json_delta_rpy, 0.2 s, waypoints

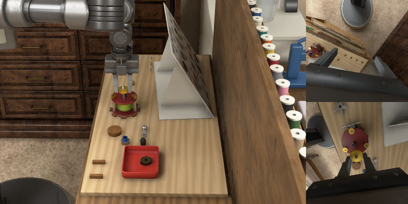R 464 -246 988, -1 0 -100, 97 -23 -1, 34. L 307 77 1149, 0 0 -100, 0 100 0, 110. Base. Camera 243 -1721 1912, 18 82 -55, 98 -22 -1

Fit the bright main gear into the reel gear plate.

{"right": {"position": {"x": 0.2, "y": -0.1, "z": -5.2}, "grip": 0.22}, "left": {"position": {"x": -0.2, "y": 0.0, "z": 0.1}}, "base": {"forward": 0.1, "left": 0.0, "turn_left": 0.0}}
